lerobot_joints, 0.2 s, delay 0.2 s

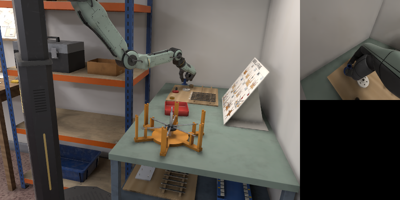R joints -9 33 64 5 -52 35, 825 173 64, 15 45 -88, 95 -31 0, 3, tips 19 41 148, 22 72 150, 8 54 76, -13 51 68. Torso joints 699. Base. Camera -207 -1142 470, 47 82 -32, 87 -49 3
{"j1.pos": -8.8, "j2.pos": 32.8, "j3.pos": 64.1, "j4.pos": 4.8, "j5.pos": -51.7, "j6.pos": 34.9, "grip.pos": 3, "thumb_x.pos": 19.1, "thumb_y.pos": 40.7, "thumb_z.pos": 148.0, "index_x.pos": 21.6, "index_y.pos": 72.3, "index_z.pos": 149.6, "middle_x.pos": 8.4, "middle_y.pos": 53.9, "middle_z.pos": 76.1, "ring_x.pos": -13.4, "ring_y.pos": 50.8, "ring_z.pos": 68.1, "t1.pos": 699.0, "forward.pos": 0.0, "left.pos": 0.0, "turn_left.pos": 0.0}

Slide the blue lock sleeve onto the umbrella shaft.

{"j1.pos": -8.8, "j2.pos": 32.9, "j3.pos": 66.1, "j4.pos": 4.8, "j5.pos": -53.8, "j6.pos": 35.1, "grip.pos": 0, "thumb_x.pos": 20.7, "thumb_y.pos": 51.2, "thumb_z.pos": 144.8, "index_x.pos": 23.2, "index_y.pos": 61.7, "index_z.pos": 146.3, "middle_x.pos": 8.3, "middle_y.pos": 53.9, "middle_z.pos": 76.0, "ring_x.pos": -13.3, "ring_y.pos": 50.6, "ring_z.pos": 68.2, "t1.pos": 699.0, "forward.pos": 0.3, "left.pos": 0.0, "turn_left.pos": 0.0}
